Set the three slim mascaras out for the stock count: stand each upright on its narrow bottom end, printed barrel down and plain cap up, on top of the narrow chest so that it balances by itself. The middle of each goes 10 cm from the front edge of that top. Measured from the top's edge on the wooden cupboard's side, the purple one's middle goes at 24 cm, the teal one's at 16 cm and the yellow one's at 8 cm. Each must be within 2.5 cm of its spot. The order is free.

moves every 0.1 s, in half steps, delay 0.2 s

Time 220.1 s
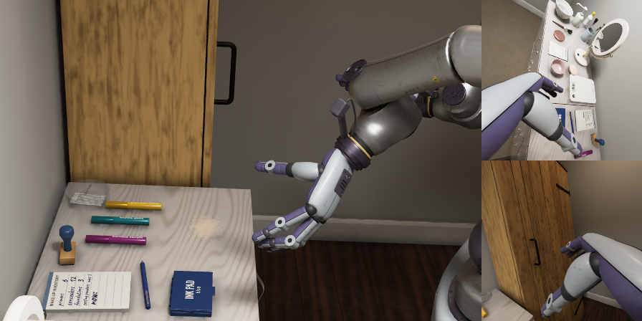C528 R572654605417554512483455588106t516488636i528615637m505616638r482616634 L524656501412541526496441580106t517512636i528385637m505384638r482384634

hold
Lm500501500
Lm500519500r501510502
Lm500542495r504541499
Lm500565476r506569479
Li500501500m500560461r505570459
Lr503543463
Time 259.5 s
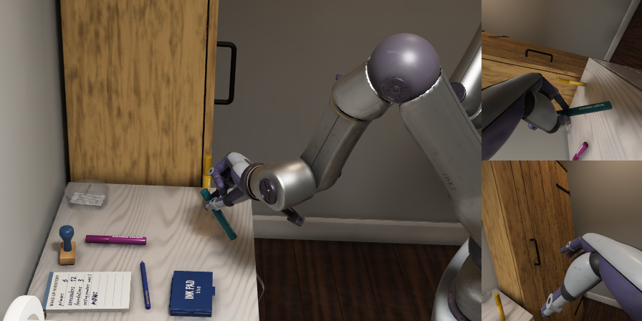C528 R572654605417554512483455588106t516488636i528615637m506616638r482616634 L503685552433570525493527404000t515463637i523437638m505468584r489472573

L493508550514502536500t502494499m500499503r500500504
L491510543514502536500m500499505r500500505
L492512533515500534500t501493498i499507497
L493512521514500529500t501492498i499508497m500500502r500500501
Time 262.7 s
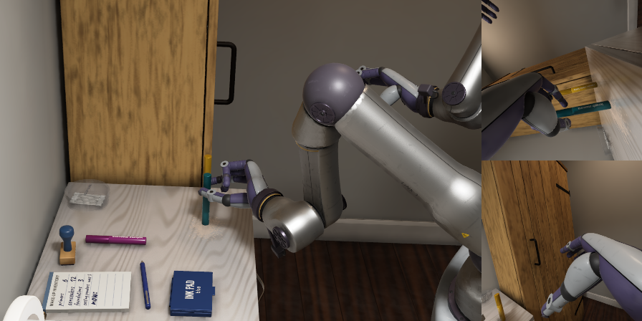C528 R572654605417554512483455588106t516488636i528615637m505616638r482616634 L500689570409523534473527408006t515470637i524428639m505467590r489471580

L510486495499498497500m500498504r500499503
L518470491497496495500
L512446483497490489500
L494432471497484482500m500500501r500500501
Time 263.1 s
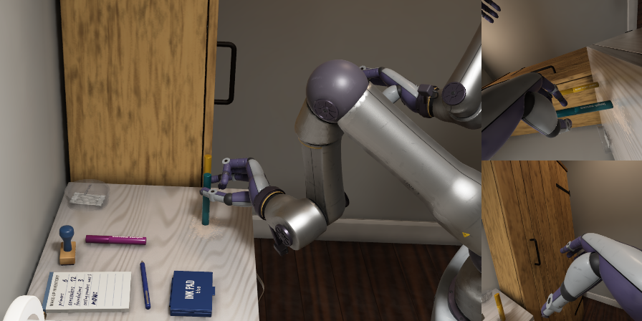C528 R572654605417554512483455588106t516488636i528615637m505616638r482616634 L502687569409525533474527407009t516471637i524427639m505464597r489470587

L460446468495484482500
L423474472495484482500
L405500475497486484500
L407514477498488487500
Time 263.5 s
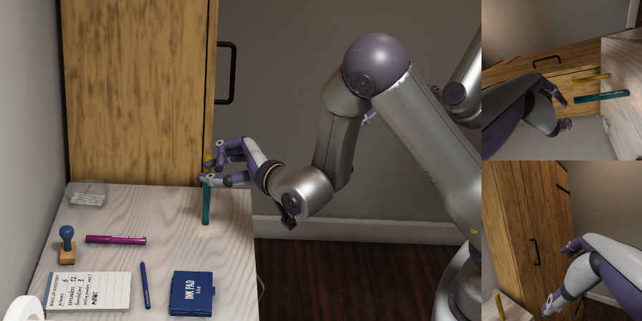C528 R572654605417554512483455588106t516488636i528615637m505616638r482616634 L497677563409536522487526404009t516471637i524427639m506464599r489469588

L408526480498488487500
L408532480497490489500
L412542479495490488500
L417548478495490488500
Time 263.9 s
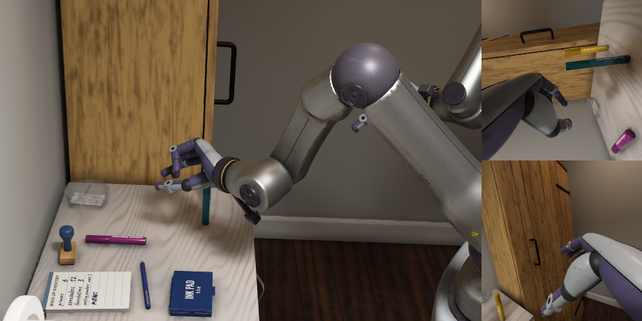C528 R572654605417554512483455588106t516488636i528615637m505616638r482616634 L476680558412546513499525403009t516471637i524427639m505464599r489469588

L424556476497488489500
L433564473498488487500
L451562474497490489500
L471554478499492491500
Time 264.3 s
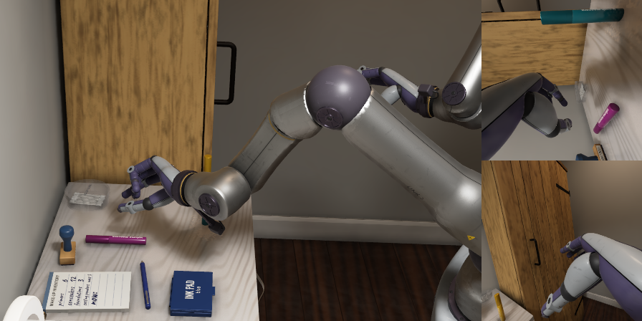C528 R572654605417554512483455588106t516488636i528615637m505616638r482616634 L459691553416554505509523403009t516471637i524427639m506464599r489469588

L489532488
hold
hold
L500502500498500499500
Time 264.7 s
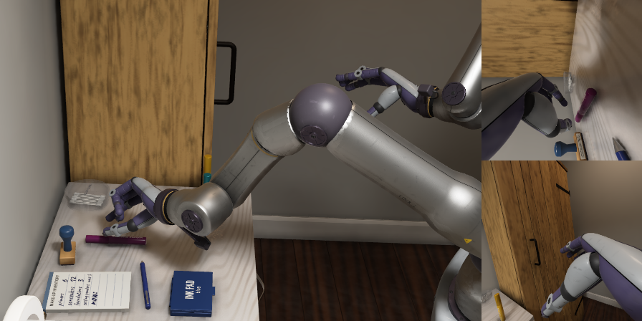C528 R572654605417554512483455588106t516488636i528615637m505616638r482616634 L454700549419559501515521403009t516471637i524427639m506464599r489469588

hold
hold
L485514500500498500500
L471528499
L473534500500498500500
